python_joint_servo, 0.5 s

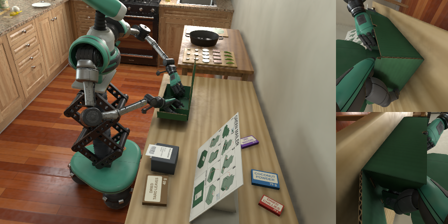R joints 10 39 -32 115 27 -36 -57, 499 -114 25, 77 -13 -62, 15 99 -2, 0, tips 15 38 124, 21 50 125, 3 49 124, -12 49 120, -28 86 110. L joints 63 61 -85 108 77 -23 -63, 495 127 29, 59 -5 -80, 6 100 -2, 28, tips 15 -30 123, 20 -75 125, 4 -72 125, -12 -69 122, -28 -71 109. Torso joints 269. Base. Camera 519 -1400 935, -5 82 -57, 99 10 5
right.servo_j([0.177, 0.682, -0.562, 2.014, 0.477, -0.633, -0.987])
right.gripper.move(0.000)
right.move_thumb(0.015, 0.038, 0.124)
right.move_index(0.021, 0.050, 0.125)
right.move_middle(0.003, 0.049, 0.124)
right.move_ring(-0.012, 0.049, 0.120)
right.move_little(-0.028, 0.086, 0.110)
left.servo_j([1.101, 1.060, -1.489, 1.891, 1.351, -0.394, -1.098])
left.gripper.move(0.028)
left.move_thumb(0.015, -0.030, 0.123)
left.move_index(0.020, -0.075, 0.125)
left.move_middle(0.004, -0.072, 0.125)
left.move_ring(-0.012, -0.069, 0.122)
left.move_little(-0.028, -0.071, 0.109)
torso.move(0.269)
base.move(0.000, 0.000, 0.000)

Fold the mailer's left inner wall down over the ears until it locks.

right.servo_j([0.157, 0.667, -0.566, 1.989, 0.441, -0.594, -0.994])
right.move_thumb(0.020, 0.074, 0.104)
right.move_index(0.019, 0.028, 0.115)
right.move_middle(0.005, 0.040, 0.119)
right.move_ring(-0.012, 0.046, 0.119)
left.servo_j([1.101, 1.071, -1.490, 1.872, 1.410, -0.394, -1.163])
left.gripper.move(0.007)
left.move_thumb(0.016, -0.039, 0.121)
left.move_index(0.021, -0.063, 0.123)
left.move_middle(0.004, -0.067, 0.124)
left.move_ring(-0.012, -0.065, 0.121)
left.move_little(-0.028, -0.070, 0.109)
